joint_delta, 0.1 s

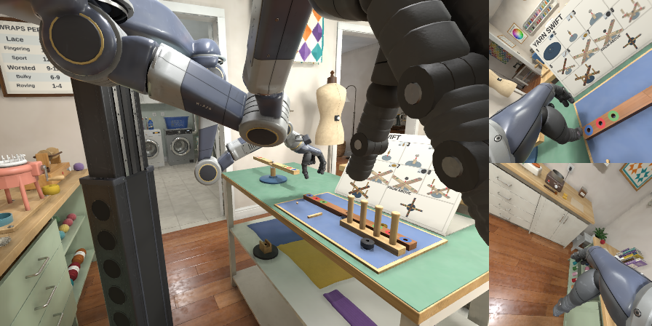R joints -26 69 57 104 -73 -89 1, 468 -395 332, 2 1 -100, 41 -91 0, 96, tips 15 -12 123, 21 106 124, 4 106 125, -13 107 122, -28 104 102. L joints 45 0 -20 113 -13 -68 14, 423 401 124, 10 12 -99, -76 -63 -15, 53, tips 15 -12 125, 24 -80 125, 6 -80 126, -10 -40 66, -22 -39 59. Torso joints 678. Base. Camera 409 -523 375, -27 94 -22, 96 27 -4

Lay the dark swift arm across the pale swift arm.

R500499501500501500500500 L441571420435458424640501t500500500i500500500m500500500r500500499l500500500 B500500500
